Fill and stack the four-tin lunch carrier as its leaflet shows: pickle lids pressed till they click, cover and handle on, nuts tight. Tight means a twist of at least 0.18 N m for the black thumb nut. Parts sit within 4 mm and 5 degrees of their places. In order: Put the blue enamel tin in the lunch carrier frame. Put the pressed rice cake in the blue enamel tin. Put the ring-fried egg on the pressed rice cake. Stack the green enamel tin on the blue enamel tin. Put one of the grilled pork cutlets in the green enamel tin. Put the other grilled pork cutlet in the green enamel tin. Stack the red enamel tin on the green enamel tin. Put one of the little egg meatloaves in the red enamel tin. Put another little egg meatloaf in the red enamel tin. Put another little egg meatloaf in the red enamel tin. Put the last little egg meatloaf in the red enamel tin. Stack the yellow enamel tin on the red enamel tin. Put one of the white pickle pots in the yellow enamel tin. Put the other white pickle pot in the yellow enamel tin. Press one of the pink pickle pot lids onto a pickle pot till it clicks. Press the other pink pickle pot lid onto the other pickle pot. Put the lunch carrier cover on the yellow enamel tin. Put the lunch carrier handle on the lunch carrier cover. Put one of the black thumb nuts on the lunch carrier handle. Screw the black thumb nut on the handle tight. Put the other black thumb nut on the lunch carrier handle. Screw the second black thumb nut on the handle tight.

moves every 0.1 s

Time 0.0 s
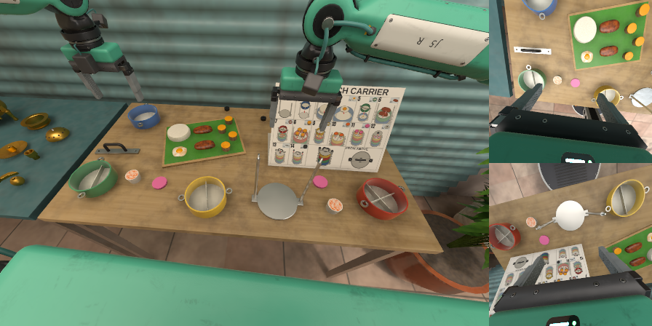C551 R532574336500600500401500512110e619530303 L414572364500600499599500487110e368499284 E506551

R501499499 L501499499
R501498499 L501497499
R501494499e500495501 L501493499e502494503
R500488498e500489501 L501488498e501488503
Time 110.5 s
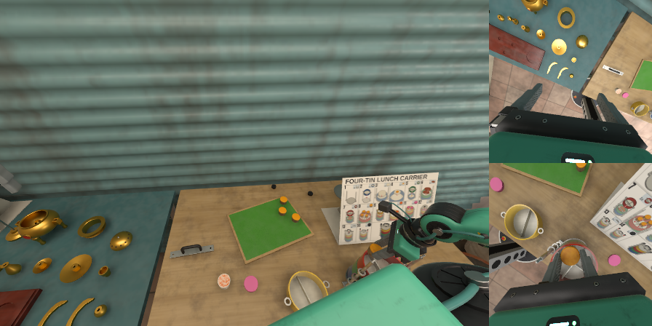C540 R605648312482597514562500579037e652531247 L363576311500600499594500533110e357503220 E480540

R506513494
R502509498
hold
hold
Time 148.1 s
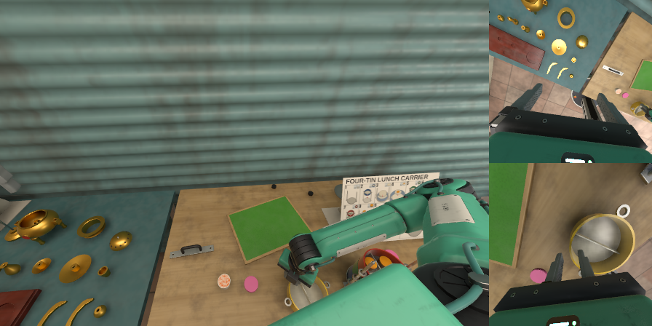C540 R541683305500600500581500441029e626592317 L363576311500600499594500533110e358502219 E480540

R500505499
R500505499
R500505499
R501505499
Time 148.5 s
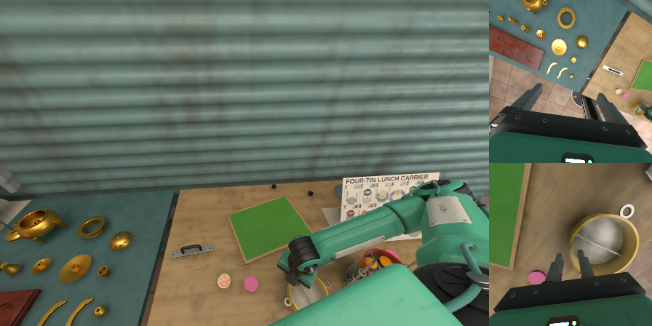C540 R541686305500600500581500441029e625593317 L363576311500600499594500533110e358502219 E480540

R501505499
R500505499
R500505499
R501505499
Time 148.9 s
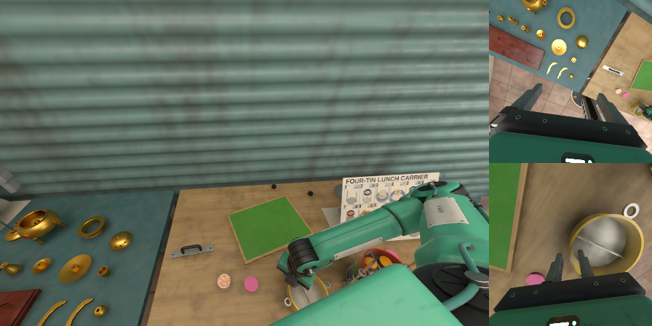C540 R541688305500600500581500441029e625594317 L363576311500600499594500533110e358502219 E480540

R501505499
R500505499
R500503499
hold
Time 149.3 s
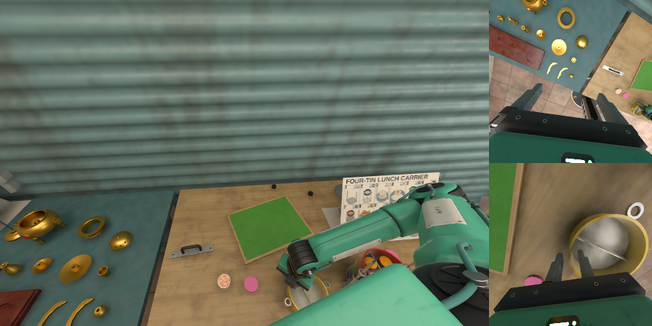C540 R541690304500600500581500441029e624595317 L363576311500600499594500533110e358502219 E480540

hold
R501499500500500500470
hold
R500500499
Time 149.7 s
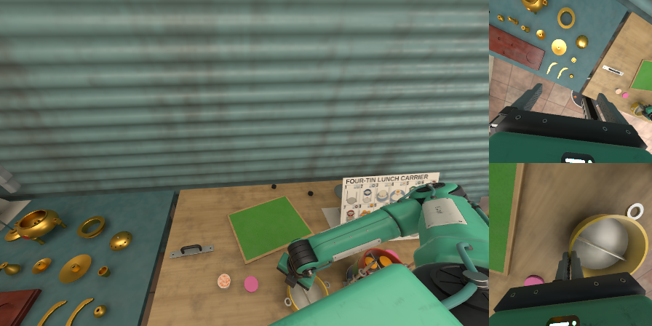C540 R541690305500600500581500441004e624595317 L363576311500600499594500533110e358502219 E480540

R500500499
R500497499
R500491499
R501481499e503489502
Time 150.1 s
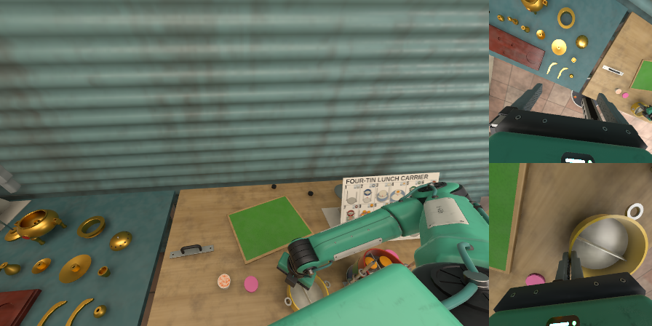C540 R541688305499600500581501441004e625595317 L363576311500600499594500533110e358502219 E480540

R502467500500499500500
R505456502500496500500
R510449505500491500500
R517447509500485499500
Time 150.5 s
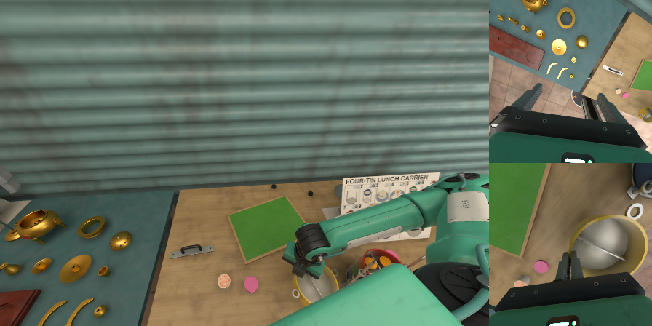C540 R544668307499600501586501450004e631585314 L363576311500600499594500533110e358502219 E480540

R527452515500477499500
R534461519499470500500
R538467523499466500500
R540472524500464500500
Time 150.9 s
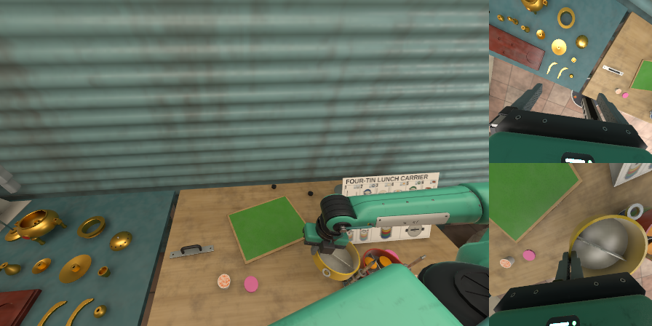C540 R559651316499600500600501494004e644568299 L363576311500600499594500533110e357503219 E480540

R540475522500463500500
R541475519501463499500
R540475513501463499500
R539475508500462499500e513489458
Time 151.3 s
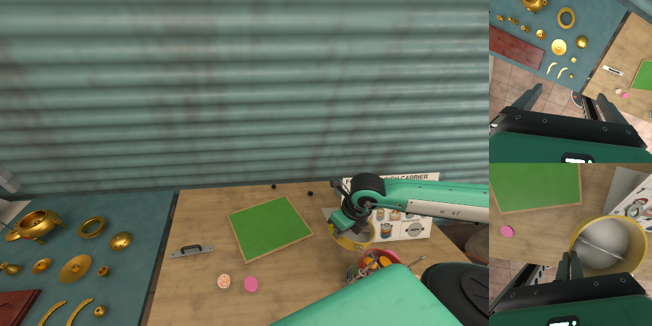C540 R577641324499600500587501549004e653559279 L363576311500600499594500533110e357503219 E480540

R538475502500462499500e510492457
R537475497500463499500
R537475491500463499500
R535475486500463500500
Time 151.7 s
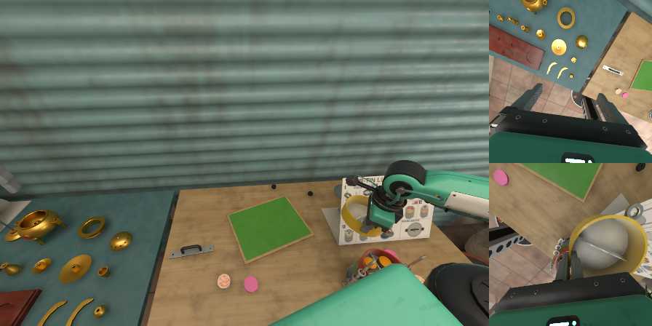C540 R594630322499600500547501589004e656554258 L363576311500600499594500533110e357503219 E480540

R534475479500463500500e499491448
R534474473500463499500e496492444
R533474468501463499500e491491439
R532476465500463500500e487491439
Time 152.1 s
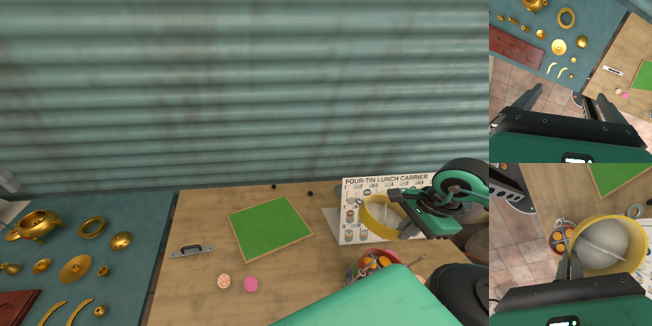C540 R608619310500600500491500600004e653550232 L363576311500600499594500533110e357502219 E480540

R532479464500463500500e482494441
R530486467500465499500e481494448
R526501471500471499500e482498459
R520517477500477500500e486501471
